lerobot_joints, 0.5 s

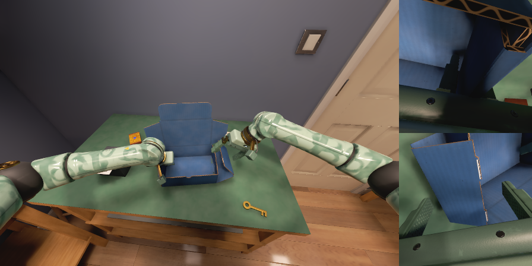R joints 70 44 -69 101 106 -75 71, 513 -117 101, 12 53 -84, -4 85 53, 105. L joints 73 37 -88 105 68 -90 104, 525 149 23, 42 1 -91, -5 100 -1, 21. Torso joints 300. Base. Camera 163 -2 541, 74 -2 -67, -2 -100 0
{"right_j1.pos": 69.8, "right_j2.pos": 43.9, "right_j3.pos": -69.4, "right_j4.pos": 100.8, "right_j5.pos": 105.6, "right_j6.pos": -75.4, "right_j7.pos": 70.5, "right_grip.pos": 95, "left_j1.pos": 72.5, "left_j2.pos": 36.7, "left_j3.pos": -88.0, "left_j4.pos": 105.2, "left_j5.pos": 68.3, "left_j6.pos": -89.7, "left_j7.pos": 104.2, "left_grip.pos": 19, "t1.pos": 299.6, "forward.pos": 0.0, "left.pos": 0.0, "turn_left.pos": 0.0}

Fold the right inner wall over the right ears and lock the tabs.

{"right_j1.pos": 66.8, "right_j2.pos": 40.1, "right_j3.pos": -70.6, "right_j4.pos": 98.0, "right_j5.pos": 100.5, "right_j6.pos": -72.3, "right_j7.pos": 69.5, "right_grip.pos": 95, "left_j1.pos": 71.6, "left_j2.pos": 36.4, "left_j3.pos": -88.5, "left_j4.pos": 104.5, "left_j5.pos": 65.9, "left_j6.pos": -88.8, "left_j7.pos": 104.4, "left_grip.pos": 19, "t1.pos": 299.0, "forward.pos": 0.0, "left.pos": 0.0, "turn_left.pos": 0.0}
